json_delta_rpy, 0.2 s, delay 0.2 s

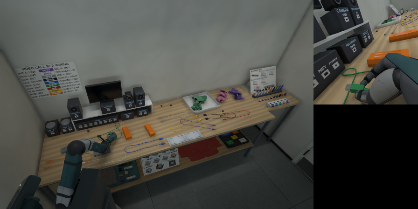R -36 -639 36, 42 -76 -49, -88 -48 0, 4, tips 15 33 124, 16 58 126, 7 45 64. Base. Camera -448 351 1282, 0 -75 -66, -100 -3 3

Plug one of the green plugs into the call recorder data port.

{"arm": {"position": {"x": 0.0, "y": 0.2, "z": 0.4}, "grip": 0.00}}
